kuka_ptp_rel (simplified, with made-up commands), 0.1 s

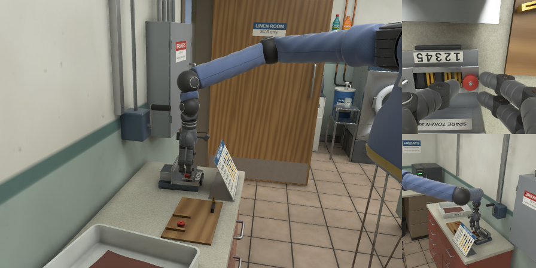R joints 81 64 -99 99 -74 -7 48, 698 -508 99, 0 0 -100, 23 97 0, 24, tips 0 -24 176, 15 23 178, -15 23 178. Torso joints 901. Camera 676 745 650, -2 -95 -30, -100 1 3

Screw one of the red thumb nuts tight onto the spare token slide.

PTP_REL {A1 1.22, A2 -0.29, A3 -1.86, A4 -0.15, A5 0.71, A6 0.35, A7 -10.16}
GRIP(23.9)
SET_torso({t1 0.9})
